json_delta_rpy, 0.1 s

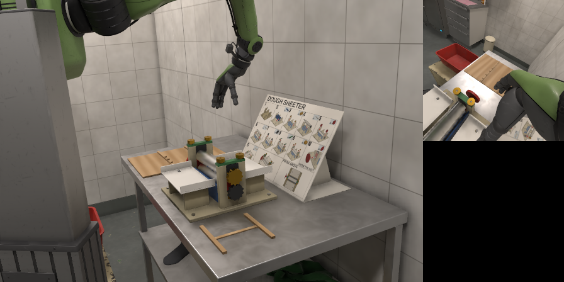R 454 -394 281, -31 5 -95, 70 69 -19, 96, tips 15 -12 123, 21 106 124, 3 106 125, -12 107 122. Base. Camera -842 -548 533, 95 15 -28, 14 -99 -6

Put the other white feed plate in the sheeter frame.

{"done": true}
